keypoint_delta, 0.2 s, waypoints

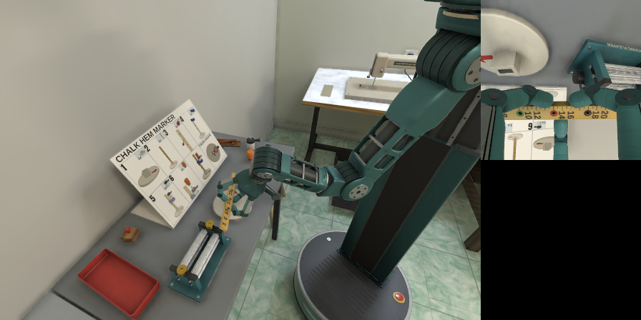R -64 573 482, -62 79 -2, -48 -40 -78, 26, tips 0 -20 136, 18 10 136, -21 12 136. Base. Camera 1462, -3 63 77, 100 5 0

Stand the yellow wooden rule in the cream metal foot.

R499500508482486487492492517t500501499i497499499m504495497 B500500500
